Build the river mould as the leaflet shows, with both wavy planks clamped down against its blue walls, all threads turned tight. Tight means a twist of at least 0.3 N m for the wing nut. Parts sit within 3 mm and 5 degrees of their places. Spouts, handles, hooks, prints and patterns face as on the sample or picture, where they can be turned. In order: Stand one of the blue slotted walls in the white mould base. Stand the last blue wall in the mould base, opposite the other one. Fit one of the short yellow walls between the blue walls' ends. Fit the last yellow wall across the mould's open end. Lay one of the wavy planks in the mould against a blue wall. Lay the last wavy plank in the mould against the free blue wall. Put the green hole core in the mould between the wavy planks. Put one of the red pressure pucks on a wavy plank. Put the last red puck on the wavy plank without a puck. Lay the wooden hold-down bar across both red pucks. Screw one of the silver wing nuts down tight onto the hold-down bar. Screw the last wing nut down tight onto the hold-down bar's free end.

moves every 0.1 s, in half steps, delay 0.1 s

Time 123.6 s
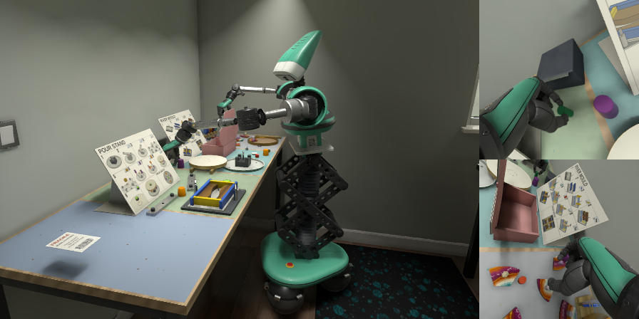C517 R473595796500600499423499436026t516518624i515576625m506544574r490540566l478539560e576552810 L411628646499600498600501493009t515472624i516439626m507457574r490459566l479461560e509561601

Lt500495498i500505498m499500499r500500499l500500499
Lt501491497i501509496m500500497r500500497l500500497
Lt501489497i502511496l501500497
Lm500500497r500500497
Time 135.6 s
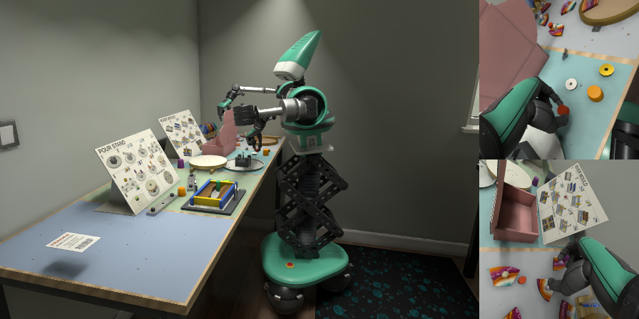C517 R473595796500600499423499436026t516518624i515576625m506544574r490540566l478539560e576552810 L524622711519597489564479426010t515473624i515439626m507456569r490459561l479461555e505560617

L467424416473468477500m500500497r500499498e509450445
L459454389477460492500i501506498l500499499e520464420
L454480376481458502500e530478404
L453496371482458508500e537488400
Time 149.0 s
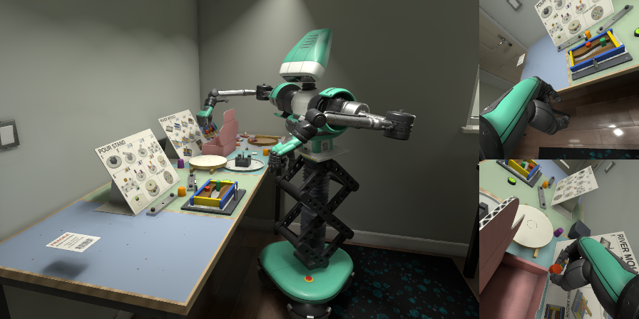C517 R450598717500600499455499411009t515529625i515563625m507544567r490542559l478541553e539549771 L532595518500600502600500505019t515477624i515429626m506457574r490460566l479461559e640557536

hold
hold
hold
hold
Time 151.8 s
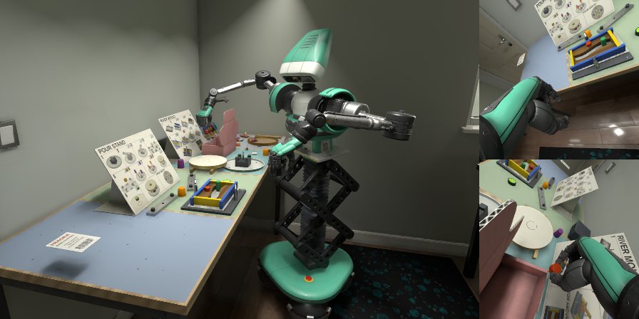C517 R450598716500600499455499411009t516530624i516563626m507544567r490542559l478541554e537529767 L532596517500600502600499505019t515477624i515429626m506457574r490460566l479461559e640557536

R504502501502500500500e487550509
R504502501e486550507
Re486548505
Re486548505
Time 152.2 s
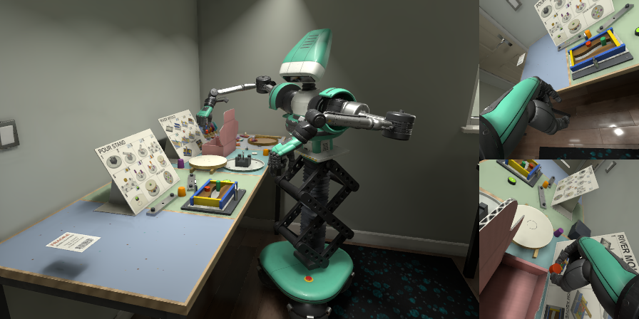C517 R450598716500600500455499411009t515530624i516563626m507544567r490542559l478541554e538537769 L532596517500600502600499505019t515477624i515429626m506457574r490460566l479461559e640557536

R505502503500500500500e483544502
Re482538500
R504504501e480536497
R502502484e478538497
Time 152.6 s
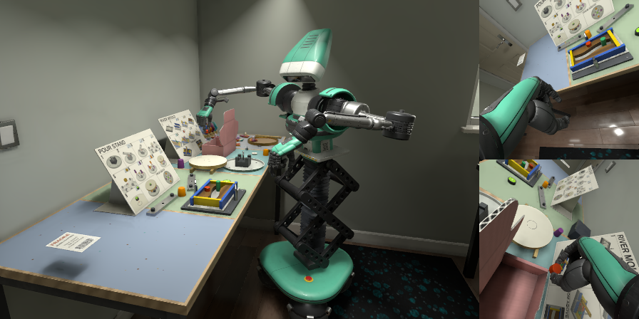C517 R450598716500600500455499411009t515530624i516563626m507544567r490542559l478541554e539542771 L533596518500600502600499505019t515477624i515429626m506457574r490460566l479461559e640556536

R503502462e471534493
R501502428
R501506397
R500506376
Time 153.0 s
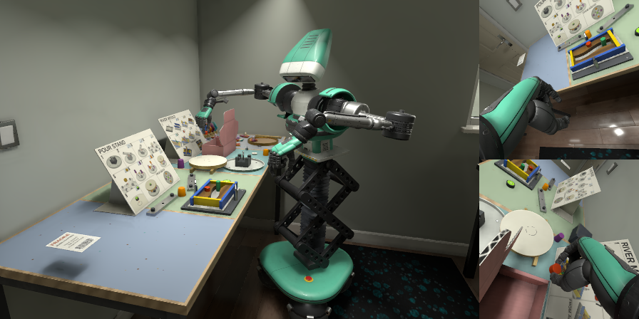C517 R449598706500600500455500411009t515530624i516563626m507544567r490542559l478541554e535547770 L533595518500600502600500505019t515477624i515429626m506457574r490460566l479461559e640557536

R501506369500502500500
R504504365
R506504366
R510504367498502501500t501505499i500494498
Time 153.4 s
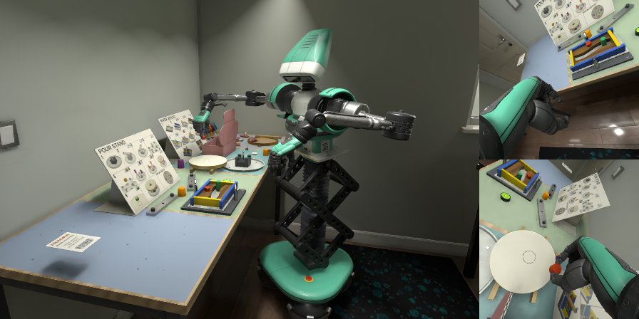C517 R449599678500600500454500411009t515530624i516563626m507544567r490542559l478541554e521557763 L532596518500600502600499505019t515477624i515429626m506457574r490460566l479461559e640557536

R514506366e422546415
R516504366e424536405
R518504367
R524506368
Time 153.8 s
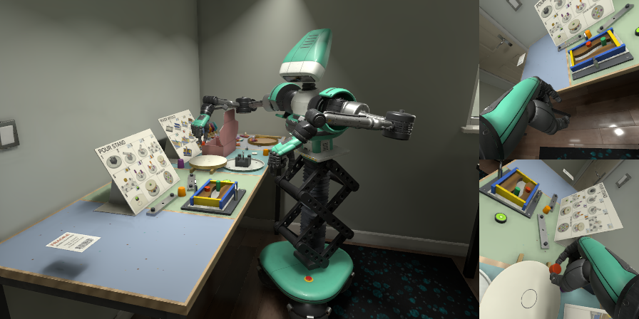C517 R451600650500600500454500411009t515529624i515563625m507544567r490542559l478541554e506566748 L532596518500600502600500505019t515477624i515429626m506457574r490460566l479461559e640556536

R529504367500502500500
R531504367
R534506368
R538506371e473506382
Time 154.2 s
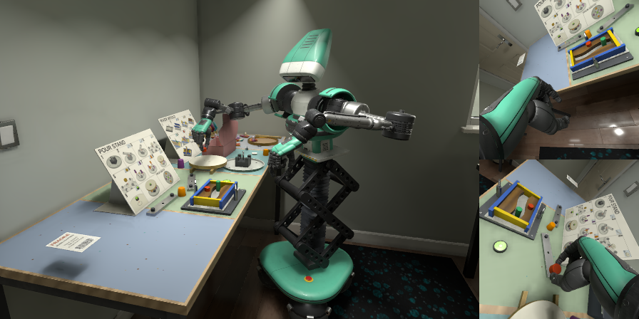C517 R457601622500600500453500412009t516529624i515563625m507544567r490542559l478541554e496572726 L532596518500600502600499505019t515477624i515429626m506457574r490460566l479461559e640557536

R540504372e482498380
R544504373498502501500e491498378
R548504372e501498377
R549506374e512496375
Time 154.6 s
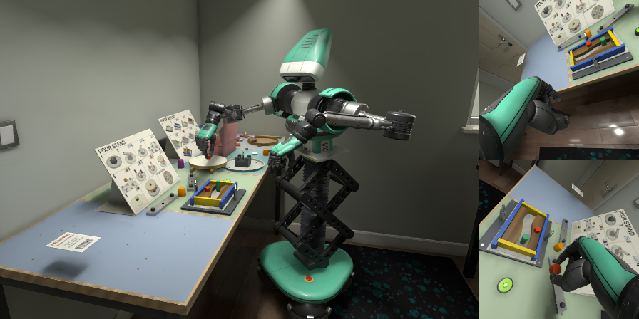C517 R465601595500600500452500412009t516529624i515563625m507544567r490542559l478541554e491572703 L532596518500600502600499505019t515477624i515429626m506457574r490460566l479461559e640556536

R553506375e520482377
R555510378e530480380
R556518380500502502500e544484379
R550544397e548490396
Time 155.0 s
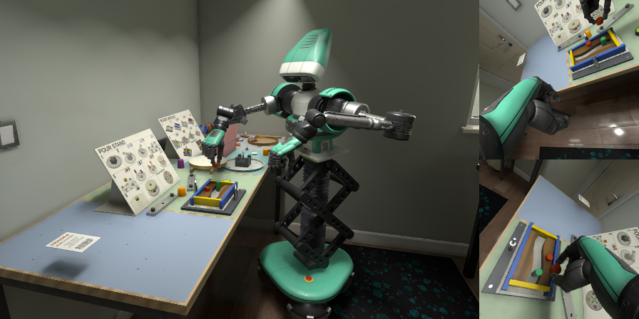C517 R475603568500600500452500412009t516529624i515563625m507544567r490542559l478541554e495568678 L532596517500600502600499505019t515477624i515429626m506457574r490460566l479461559e640557536

R540570419e544490420
R522580454e530494452
R506568485e516498477
R499544504e506502493
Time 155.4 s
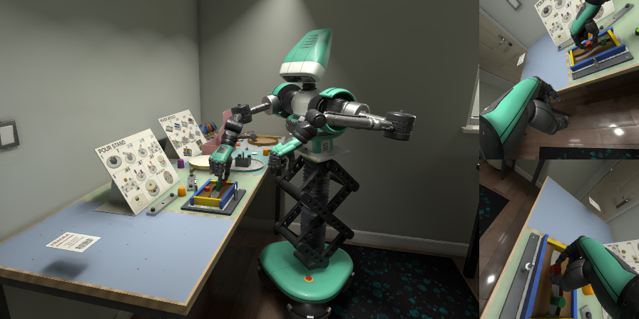C517 R482616553499600501451500413009t516529624i515563625m507544567r490542559l478541554e503566662 L533596517500600502600499505019t515477624i515429626m506457574r490460566l479461559e640557536

hold
R501504504498500500500
hold
hold
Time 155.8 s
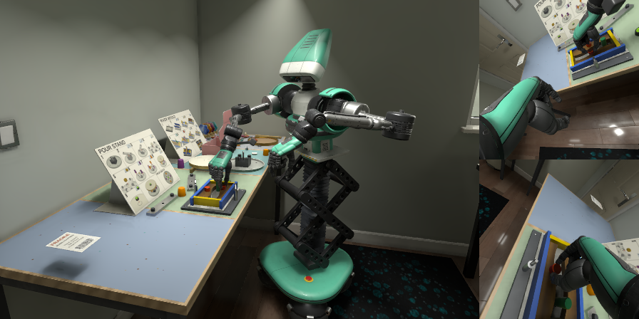C517 R482620554499600499451499413009t516529624i515563625m507544567r490542559l478541554e502566662 L532596518500600502600500505019t515477624i515429626m506457574r490460566l479461559e640557536

R503504505
R505510505
R505514505
R505514503
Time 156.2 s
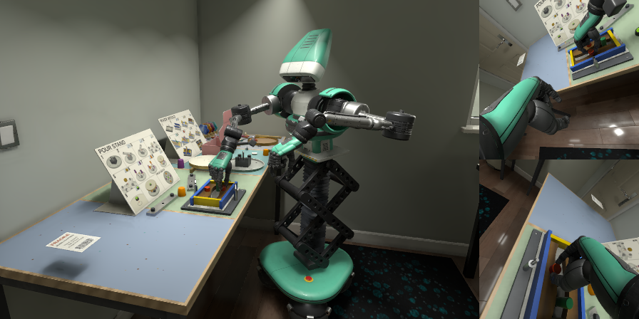C517 R482621554499600499451499413009t516529624i515563625m507544567r490542559l478541554e502566662 L532596517500600502600500505019t515477624i515429626m506457574r490460566l479461559e640557536

R503514503
R503512503
hold
R503502503
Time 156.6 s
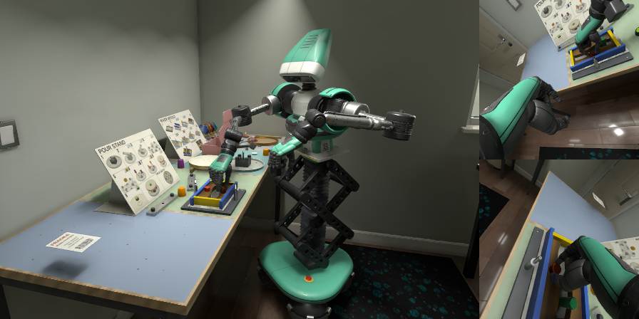C517 R482624554499600499451499413009t516529624i515563625m507544567r490542559l478541554e503568662 L532596517500600502600500505019t515477624i515429626m506457574r490460566l479461559e640557536

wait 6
R505502505t500504499i501496499
Rt500501500i500499500
R503502503t500499500i500501500
Rt500498500i500502500
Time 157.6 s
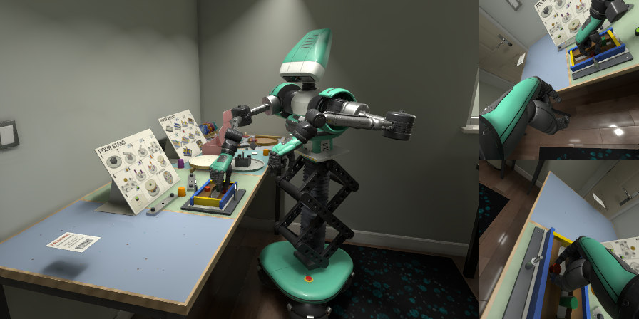C517 R483624554499600499451499413009t515529624i515563625m507544567r490542559l478541554e503568662 L533596518500600502600500505019t515477624i515429626m506457574r490460566l479461559e640557536

Rt500498500i500502500
Rt500497500i500503500
Rt500496500i500505500m500500502r500499502l500500501
Rm500499503r500500502l500500502
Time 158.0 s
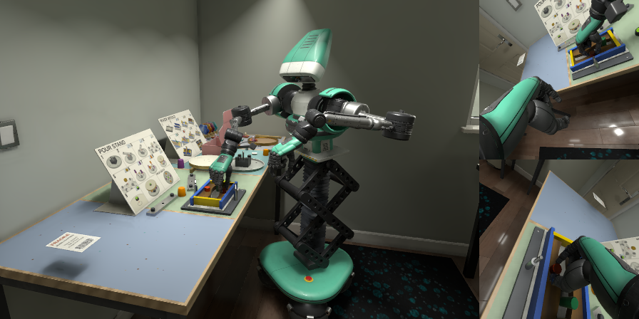C517 R482624554499600499451499413013t515527624i515566625m507544567r490542559l478541554e503568662 L532596517500600502600500505019t515477624i515429626m506457574r490460566l479461559e640557536

Rm500498504r500500502
Rm500499504r500500502l500500502
Rm500501504r500500502
Rr500500502
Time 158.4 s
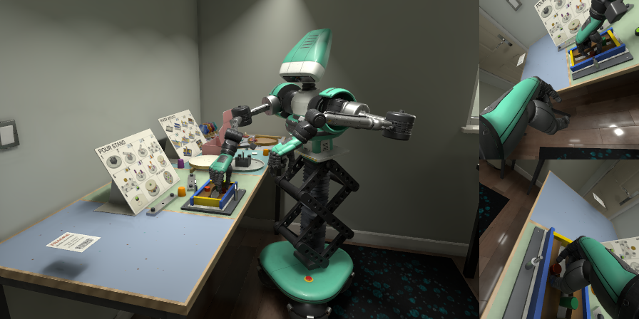C517 R482624554499600499451499413017t515523624i515570625m507542571r490542562l478541556e503568662 L532596517500600502600500505019t515477624i515429626m506457574r490460566l479461559e640557536

Rr500500502l501500501
hold
hold
R503484503r500499501l500499501
R503464505
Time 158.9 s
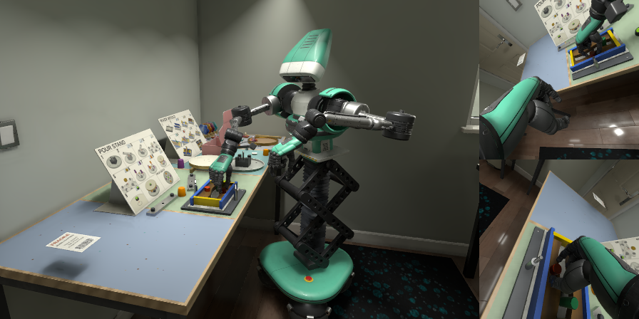C517 R482624554499600499451499413018t515523624i515570625m507544574r490542564l478541558e503568662 L532596517500600502600500505019t515477624i515429626m506457574r490460566l479461559e640557536

R506440518r500499501
R512430536
R519436564r500500501l501500501e464472555
R526452589
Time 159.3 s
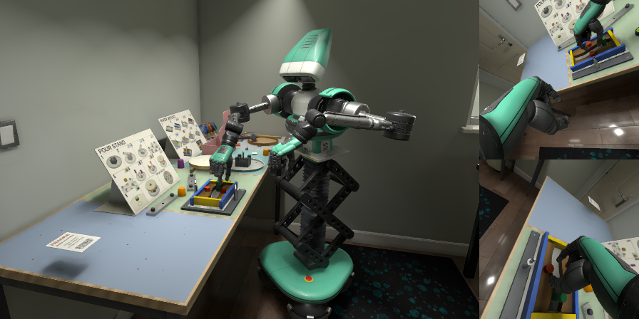C517 R483614557499600499451499413018t515523624i515570625m507544574r490540565l478540559e499564666 L532596517500600502600500505019t515477624i515429626m506457574r490460566l479461559e640557536

R525470599
R525484593502500499500l500499500
R522492571
R517496549
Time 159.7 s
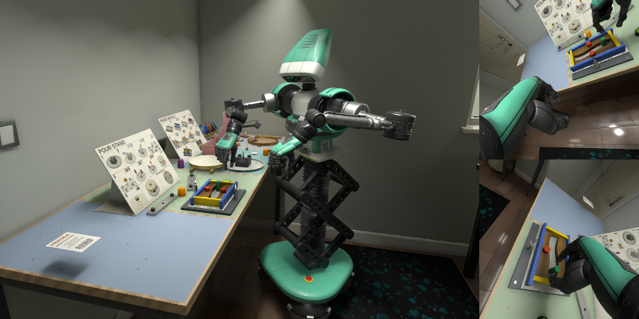C517 R488606575499600499451498413018t515523624i515570625m507544574r490541566l479539560e492561684 L532596518500600502600500505019t515477624i515429626m506457574r490460566l479461559e640557536

R510500527
hold
hold
hold
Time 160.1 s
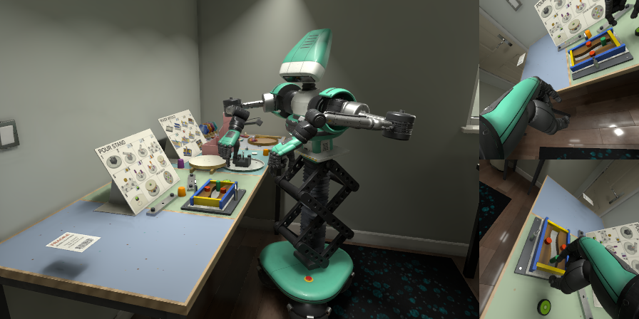C517 R490606582499600500451499413018t515523624i515570625m507544574r490541566l478539559e490561690 L533596517500600502600500505019t515477624i515429626m506457574r490460566l479461559e640557536

hold
Ri500501500
Rt500496501i500506501m499500505
Rt500486502i502515502m499503521
Rt500474501i505527501m497525543
